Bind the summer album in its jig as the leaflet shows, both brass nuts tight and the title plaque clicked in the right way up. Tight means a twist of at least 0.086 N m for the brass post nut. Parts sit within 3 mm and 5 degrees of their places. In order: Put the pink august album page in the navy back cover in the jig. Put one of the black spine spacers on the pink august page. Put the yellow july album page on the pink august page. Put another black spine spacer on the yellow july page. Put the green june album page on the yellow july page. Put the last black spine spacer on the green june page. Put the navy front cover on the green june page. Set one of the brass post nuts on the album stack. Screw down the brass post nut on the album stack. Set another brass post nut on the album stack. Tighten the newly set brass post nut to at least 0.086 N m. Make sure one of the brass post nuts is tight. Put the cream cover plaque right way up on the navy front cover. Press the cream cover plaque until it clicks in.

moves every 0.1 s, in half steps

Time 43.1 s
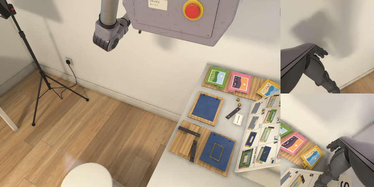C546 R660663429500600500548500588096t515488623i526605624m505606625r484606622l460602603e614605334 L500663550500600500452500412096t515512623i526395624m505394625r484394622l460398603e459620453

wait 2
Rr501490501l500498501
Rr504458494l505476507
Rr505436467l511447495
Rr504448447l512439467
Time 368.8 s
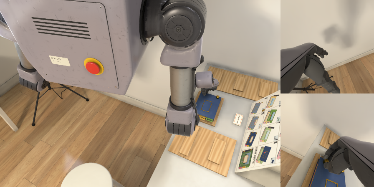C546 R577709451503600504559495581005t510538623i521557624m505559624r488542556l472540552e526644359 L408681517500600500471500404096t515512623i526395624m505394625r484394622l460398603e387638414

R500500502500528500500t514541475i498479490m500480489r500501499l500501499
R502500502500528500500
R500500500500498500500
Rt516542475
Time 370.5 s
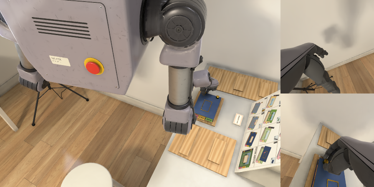C546 R577709452503600503566495575012t511534624i522561625m505561624r488543555l472540551e525644361 L408681517500600500471500404096t515512623i526395624m505394625r484394622l460398603e387638414

Rt504491500r500497506l500499504
Rt505492501i500504501m500503501r500498508l500499504
Ri500500501l500499505
Rt503496501m500498501r500500504l500499504
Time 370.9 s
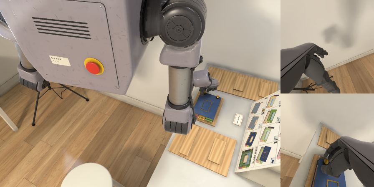C546 R577709452503600503566495575026t515527624i522567625m505567625r489540562l473539555e525644361 L408681517500600500471500404096t515512623i526395624m505394625r484394622l460398603e387638414

Rm500499500r500500503l500499504
Rt502498501
Rt501499501
hold
Rt500500501
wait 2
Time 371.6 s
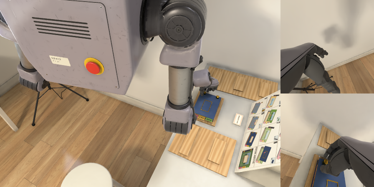C546 R577708452503600503566495575025t516526625i522566626m505566625r489540566l473538559e525644361 L408681517500600500471500404096t515512623i526395624m505394625r484394622l460398603e387638414

Rt499501500
hold
Rt499501499
Rt499502499i500499500
R500504498500482500500
R500504498502458500500
R501504496502446500500
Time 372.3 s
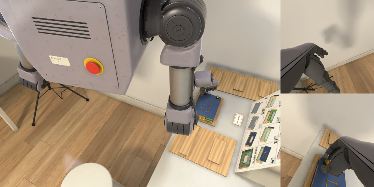C546 R577709452502600504555495584023t516528624i522565626m505566625r489540566l473538559e527643359 L408681517500600500471500404096t515512623i526395624m505394625r484394622l460398603e387638414

R503504495500444500500i500498500
R502502498500460500500t499502500i500496500m500496500
R502502498500482498500t499502501
Ri500497500m500496501
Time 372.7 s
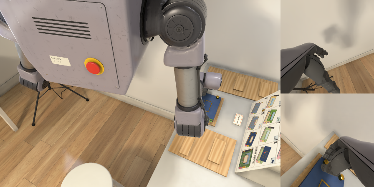C546 R577709452501600505530495595018t516530624i522563626m505564625r489540566l473538559e534643356 L408681517500600500471500404096t515512623i526395624m505394625r484394622l460398603e387638414

Rt499501500i500498500m500499500
Rt500507498i500496499m500496499r500500499l500500499
Rt499501500i500498500m500498500r500500501l500499500
Rt499504500i500496500m500495500r500500501
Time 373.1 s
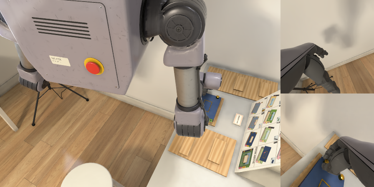C546 R577709451502600504530495595011t515534624i522559625m505561625r489540566l473538559e534643356 L408681517500600500471500404096t515512623i526395624m505394625r484394622l460398603e387638414

Rt500497501i500496500m500501500l500500501
Ri499494500
Rt500502499i500498499m500497499r500500499
Rt500509497i500496498m500493498r500500498l500500499
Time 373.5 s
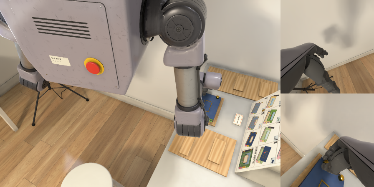C546 R577709452502600505530495595011t515533624i521556626m505561625r489540567l473538560e534643356 L408681517500600500471500404096t515512623i526395624m505394625r484394622l460398603e387638414

Rt501516495i500494497m500491497r500500497l500500497
Rt502518494i499492497m500491496r500500497
Rt502516495r500500497
Rr500500497l500500498
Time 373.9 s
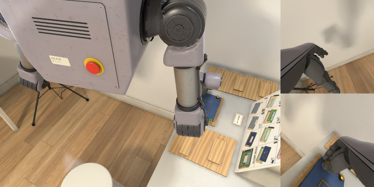C546 R577709451502600505529495595007t515535624i521556625m505559625r489540563l473538557e534643356 L408681517500600500471500404096t515512623i526395624m505394625r484394622l460398603e387638414

Rr500500497l500500498
Rt501515495r500500497l500500498
Rr500501497l500500498
Rt501513496i499493498m500492497
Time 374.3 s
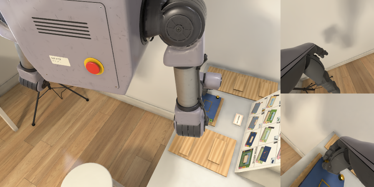C546 R577709452502600505529495595007t515536624i521556625m505559625r489540559l473538555e534643356 L408681517500600500471500404096t515512623i526395624m505394625r484394622l460398603e387638414

Rt500505499i500497499m500497499r500500501
Rt500499500i500501500m500501500l500500501
hold
Rt500499500i500501500m500501500
Rt500499500i500501500m500501500
R502502498
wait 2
Rt499497501i500499500m500498500r500500506l500500505
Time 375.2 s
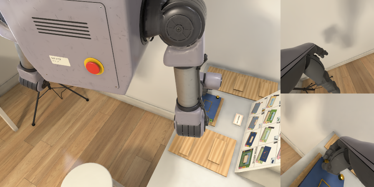C546 R577709451502600505530495595011t516534624i522559626m505561626r489540560l473538555e534643356 L408681517500600500471500404096t515512623i526395624m505394625r484394622l460398603e387638414

Rm500495500
Rm500494500
Rt500501500i500498499m500499499l500500501
Rt500508497i500495498m500497497r500500499l500500499
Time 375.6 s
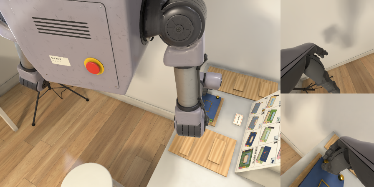C546 R577709452502600505530495595010t516533624i521558626m505559627r489540566l473538560e534643356 L408681517500600500471500404096t515512623i526395624m505394625r484394622l460398603e387638414

Rt501515495i499492497m500494496r500500497l500500497
Rt501516494i499491497m500492496
Rt501514495r500500497l500500497
Rr500500497l500500498
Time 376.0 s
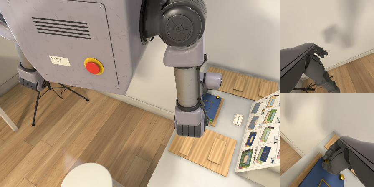C546 R577709451502600505529495595007t516536623i521557625m505559625r489540563l473538556e534643356 L408681517500600500471500404096t515512623i526395624m505394625r484394622l460398603e387638414

Rt501509497i500494498m500494497l500500498
Rt501510497r500500497l500500498
Rt500507498i500496498m500496498
Rt500503499i500498499m500498499r500500499l500501500
Rt500500499i500500501m500501500r500500502l500500501
Rt500499500i500501500r500500502
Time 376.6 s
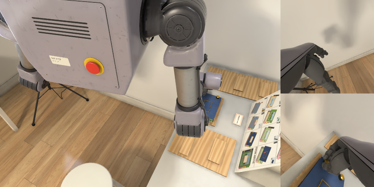C546 R577709451502600505530495595009t516535623i521558625m505560625r489540560l473538555e534643356 L408681517500600500471500404096t515512623i526395624m505394625r484394622l460398603e387638414

Rm500501500
R502500500t500499500i500501499m500501500
Rt499498501i500502500r500500505l500500504
R502502500i500502500
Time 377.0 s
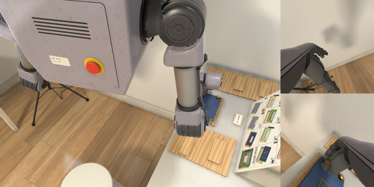C546 R577709451502600505530495595011t516534623i522560625m505561625r489540561l473538555e534643356 L408681517500600500471500404096t515512623i526395624m505394625r484394622l460398603e387638414

Rt499500501i500499500m500499500
R502502498t500507498i500495498m500495498r500500499l500500499
R502502498t500510497i499493498m500494498r500500497l500500497
Rt500511496
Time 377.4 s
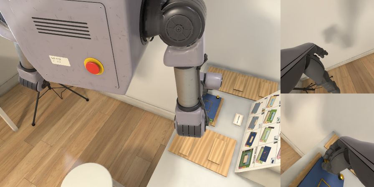C546 R577709451502600505530495595009t516535623i522559625m505559624r489540564l473538557e534642356 L408681517500600500471500404096t515512623i526395624m505394625r484394622l460398603e387638414

Rt501512496i499493498m500494498r500500497l500500498
Rt501513496i499492498r500500497l500500498
Rl500500498
Rm500494497r500500497l500500498
Rl500501498
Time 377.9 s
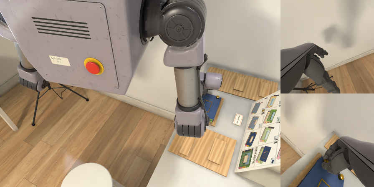C546 R577709451502600505529495595008t516536623i521558625m505558625r489540560l473538554e534642356 L408681517500600500471500404096t515512623i526395624m505394625r484394622l460398603e387638414

Rt501516495i499491497m500493497r500501497l500501498
R502502500500504500500t503529486i499484493m500487493
R502502500500510500500t505540476i498478489m500480489l500501499
R500502500500524500500t505540476i498477489r500501499
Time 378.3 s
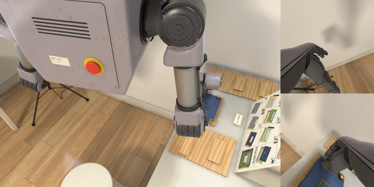C546 R577709451502600505533495594006t516537623i521557625m505558624r488541557l473539552e533643356 L408681517500600500471500404096t515512623i526395624m505394625r484394622l460398603e387638414

R502502500500536500500t506540476i498477489m500479489l500501499
R502502500500544500500r500501499l500501499
R502502500500546500500r500501499
R502502500500546500500
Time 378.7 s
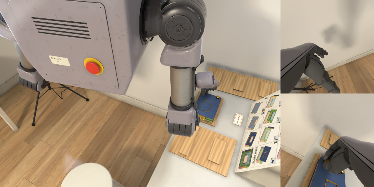C546 R577709451503600505558495581005t512537623i521556624m505559625r488543556l472540551e527644359 L408681517500600500471500404096t515512623i526395624m505394625r484394622l460398603e387638414

R502500500500496500500
R504500497t510540475i498480490m500477486
hold
hold
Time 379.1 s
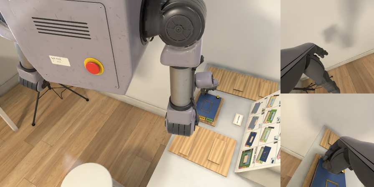C546 R577709451503600505557495582005t514537623i521555624m505559625r488543556l472540551e527644358 L408681517500600500471500404096t515512623i526395624m505394625r484394622l460398603e387638414

hold
R502500500
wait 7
Rt509540475
Rt505524489i499489495m500486493
Rt500502500i500499500m500498500
R504500497t499499500i500501500m500501500
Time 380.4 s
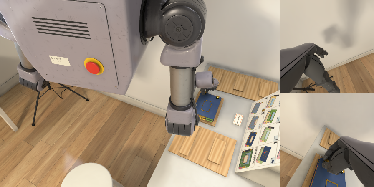C546 R577709452503600505557495582007t515535624i521556625m505559625r488543556l472540551e527644359 L408681517500600500471500404096t515512623i526395624m505394625r484394622l460398603e387638414

hold
Rt500500499i500500499m500501499
Ri500500499
Rt500497500i500503500m500504500
Rt500493500i501508500m500508500r500498504l500498504
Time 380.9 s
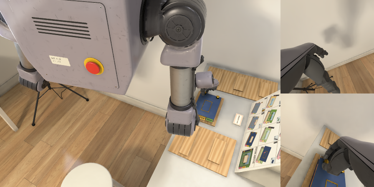C546 R577709451503600505557495582012t515534623i522559624m505562625r488543556l472540551e527643358 L408681517500600500471500404096t515512623i526395624m505394625r484394622l460398603e387638414

Rt500492501i501509501m500506501r500499505l501498505
Rt500493501m500502500r500499505l501498506
R498500500500498500500t500497501i500502501r500499507l500499506
R498502500500474500500t500503500i500499500l500500504
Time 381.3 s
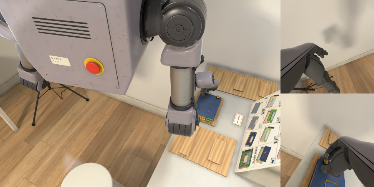C546 R577709451503600505556495582025t515527624i522567625m505567625r489541562l473537557e527643358 L408681517500600500471500404096t515512623i526395624m505394625r484394622l460398603e387638414

R500502498500450500500t501509499i500495499m500497499r500499502l500501500
R502502498500458500500t501514497i499493498m500494498r500500497l500500497
Rt501515496i499492498m500493498r500500497
Rt501512496m500494498r500500497l500500498
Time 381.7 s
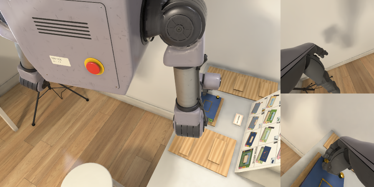C546 R577709451502600505534495594010t515536623i522561624m505562623r489541562l473538557e533643356 L408681517500600500471500404096t515512623i526395624m505394625r484394622l460398603e387638414

Rt501510497i500495499m500496499r500500497l500500498
Rt501510497m500496499l500500498
Rt501511497i500495499m500496499r500501497l500500498
Rm500495499r500501497l500501498
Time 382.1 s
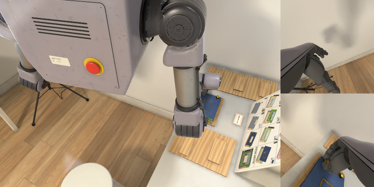C546 R577709451501600505534495594008t515537623i522560624m505560624r488541559l473538554e533643356 L408681517500600500471500404096t515512623i526395624m505394625r484394622l460398603e387638414

Rt502512496i500495498l500501498
Ri500494498m500494498r500501498l500501498
Rt502513496l500501498
Rt502515495i499494499r500501499
R500500500500508500500t503524489i499489496m500489495l500501499
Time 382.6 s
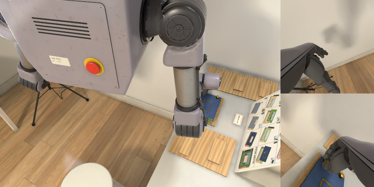C546 R577709451501600505534495594008t515537623i522560624m505560624r488542556l472539551e533643356 L408681517500600500471500404096t515512623i526395624m505394625r484394622l460398603e387638414

R500502500500518500500t505533483i499484494m500485493
R500502502500534500500m500485492
R500500502500550498500t505530485i499485494m500486493
R501500504500558498500t506534481i499483493m500483491
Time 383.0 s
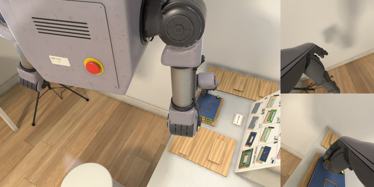C546 R577709451503600505555495583006t513538623i521558624m505560624r488543556l472540551e527643358 L408681517500600500471500404096t515512623i526395624m505394625r484394622l460398603e387638414

R501502504500560500500t509538478i499482492m500481490
R502502502500558500500t510539476i499482492m500479489
R504500499498558500500m500479488
R504500499498560500500t512539476m500478488
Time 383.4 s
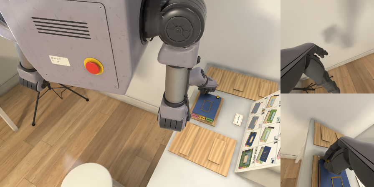C546 R577709452504600503582495557005t511539622i521556624m505561625r488543556l472540551e520644365 L408681517500600500471500404096t515512623i526395624m505394625r484394622l460398603e387638414

R504502499500558498500
R504500497500538498500
Rt516539475i499486493m500477487
R503502495498504500500
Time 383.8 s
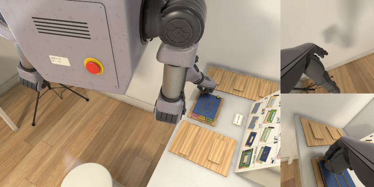C546 R577709452505600502596495528004t508539622i521554623m505561625r488543556l472540551e518644371 L408681517500600500471500404096t515512623i526395624m505394625r484394622l460398603e387638414

R503502495
hold
R502500498500500500500
Rt501530481i499484493m500478489
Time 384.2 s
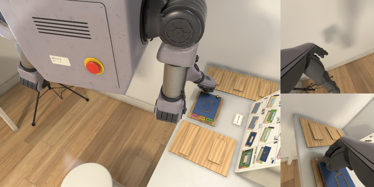C546 R578708453505600502596494527000t522551617i521556623m505557623r488543556l472540551e519644372 L408681517500600500471500404096t515512623i526395624m505394625r484394622l460398603e387638414

Rt500523485i498478491m500490495
Rt501523485i498476490m500500502
Rt503523485i498474489m500500502
Rt503524484m500499501
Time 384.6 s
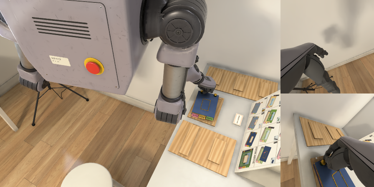C546 R577709452505600502596495527000t517555617i522559625m505540616r488543556l472540551e518644371 L408681517500600500471500404096t515512623i526395624m505394625r484394622l460398603e387638414

Ri498474488m500497499
R500500500t504524482i498474488
hold
Rt504523481i498474489
Ri498475489
Rt503521482i498477490
R502502498t501509491i499485494m500506503r500499502l500499502
R502502498498498500500t499486502i500501500m500519507r500499505l500499504
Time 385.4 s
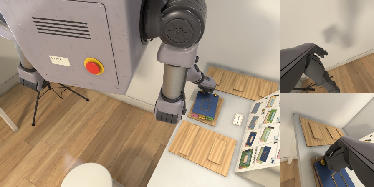C546 R577709452505600502596495527000t516554616i521558625m505540616r488542557l472539552e518644371 L408681517500600500471500404096t515512623i526395624m505394625r484394622l460398603e387638414

Rt498471505i501511502m500522508r500497507l501497506
R500502498500498500500t497471506i501512503m500526509r500498507l501498506
Ri501509502r500499505l500499505
Rt498482505i500502500m500507502r500500503
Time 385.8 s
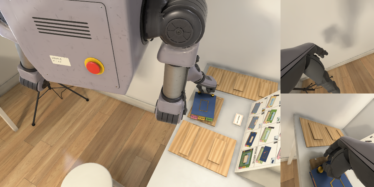C546 R578708452505600502596495529023t514529621i522569628m505566625r489540565l473537559e519644371 L409681517500600500471500404096t515512623i526395624m505394625r484394622l460398603e387638414

Rt499486505i500499499
Rt501495503
Rt501496503i500499499
Rt502499502i500499499
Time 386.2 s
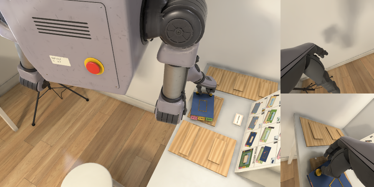C546 R578708452505600502596495529028t514524624i522567627m505567625r489540566l473537560e519644371 L408681517500600500471500404096t515512623i526395624m505394625r484394622l460398603e387638414

Rt502500502m500499500
Rt502501501
R498504498t502502501
R498496498t502503501i500499499
R498482498t502503501
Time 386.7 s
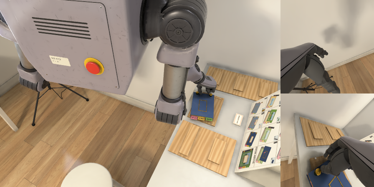C546 R577708452504600501596495529025t515526626i522567626m505566625r489540566l473537560e518644371 L408681517500600500471500404096t515512623i526395624m505394625r484394622l460398603e387638414

R499458496500504500500t501502500
R499446490500510500500t499501499
R493462477500520500500t499500498
R487486463500530502500m500499500
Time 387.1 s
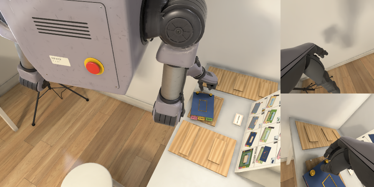C546 R577699449505600501598495521023t516528625i522566625m505566625r489540566l473537560e516644369 L408681517500600500471500404096t515512623i526395624m505394625r484394622l460398603e387638414

R486500457501536504500t499497499i500503500m500503500
R488500457500536502500t500493500i501506500m500507500
R488500457500536502500t500490500i501509500m500510500
R486500458498536502500i501508500m500508500
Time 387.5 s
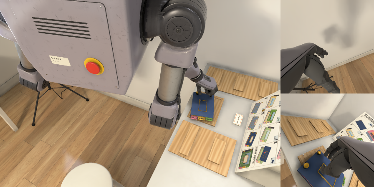C546 R574699440503600501600497495034t515522624i523571625m505572625r489540566l473537560e513644366 L408681517500600500471500404096t515512623i526395624m505394625r484394622l460398603e387638414

R488500457498536502500
R488500459498534502500
R489500461498532502500
R492500469498526502500
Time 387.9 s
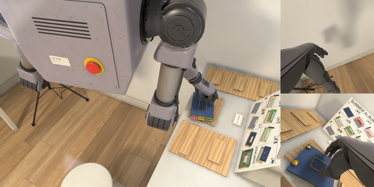C546 R571699432501600500596499472044t515518624i523576625m505576625r489540566l473537560e511643365 L408681517500600500471500404096t515512623i526395624m505394625r484394622l460398603e387638414

R493500477500520502500
R496500484500514502500
hold
hold
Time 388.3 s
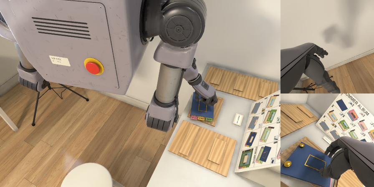C546 R570699427500600500591500460044t515518624i523576625m505576625r489540566l473537560e510643364 L408681517500600500471500404096t515512623i526395624m505394625r484394622l460398603e387638414

R500500500
hold
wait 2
Rt500498501i500502501m500499500
Rt500492501i501509502m500488495
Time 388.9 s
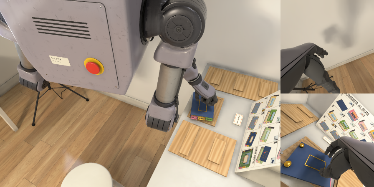C546 R570699427500600500592500460044t515517624i523577625m505576625r489540566l473537560e510643364 L408681517500600500471500404096t515512623i526395624m505394625r484394622l460398603e387638414

Rt500482501i502519501m500472476
Rt500475499i502523499m500471461
Rt500478498i502519498m500481459
Rm500495476
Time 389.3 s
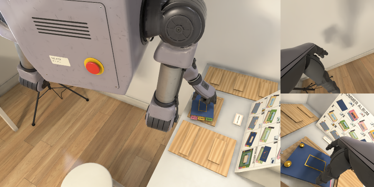C546 R570699427500600500592500460065t515493624i525601626m505545588r489540566l473537560e510643364 L408681517500600500471500404096t515512623i526395624m505394625r484394622l460398603e387638414

Rm500497490
Rm500499494
Rm500499496
hold
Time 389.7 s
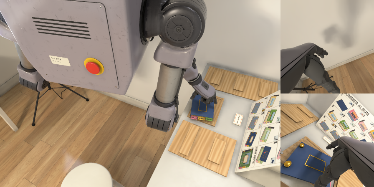C546 R570699427500600500592500460070t515488623i526603625m505543575r489540566l473537560e510643364 L408681517500600500471500404096t515512623i526395624m505394625r484394622l460398603e387638414

hold
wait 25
R500504502t500506501i500499500
R502506502t500509501i500495500
R502506502t500512501i499493500
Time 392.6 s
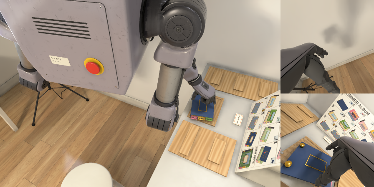C546 R570699427500600500592500460063t515493624i525599627m505543575r489540566l473537560e511643364 L408681517500600500471500404096t515512623i526395624m505394625r484394622l460398603e387638414

R500506502t500511499i499493499
R500508502t500511494
R500508502t500511489i499494497
R502508502t500511486i499493493
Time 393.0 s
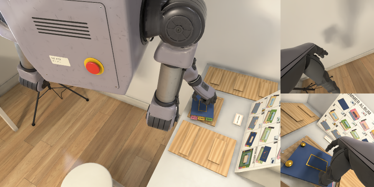C546 R570701428500600500592500460041t515510617i524589625m505543575r489540566l473537560e511643365 L408681517500600500471500404096t515512623i526395624m505394625r484394622l460398603e387638414

R502506502t500509489i499491489
R500506502t500504494i499491486
R500508502t500500499i500494495
R500508502t500505499i499495499m500500499r500500499l500500499
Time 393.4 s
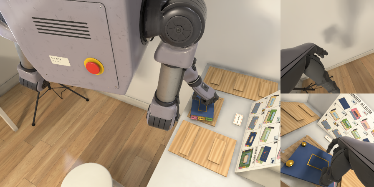C546 R570703428500600500592500460030t515516609i524578613m505543575r489540566l473537560e511643365 L408681517500600500471500404096t515512623i526395624m505394625r484394622l460398603e387638414

R502506502t500501500i500499498r500500501l500500499
R502506502t500499500i500501499r500500501l500500499
R500508502t501504499i500496496m500500499r500500499
R500508502t501510498i500490496m500500497r500500497l500500498
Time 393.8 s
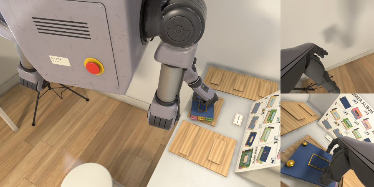C546 R571704429500600500592500460025t516519608i523575610m505543573r489540566l473537559e512644366 L408681517500600500471500404096t515512623i526395624m505394625r484394622l460398603e387638414

R500506502t501511498i499489495l500500497
R502506502500498500500t499496500i500503500m500500501r500500501l500500501
R502508502t499492501m500500503
R500510502
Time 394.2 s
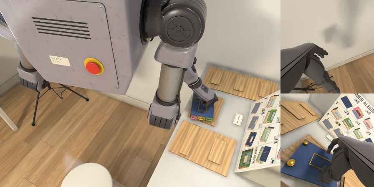C546 R571706429500600500592500461025t515519608i523574609m505543574r489540565l473537559e513644366 L408681517500600500471500404096t515512623i526395624m505394625r484394622l460398603e387638414

R500514500
R500520500
R500524498
R500520500
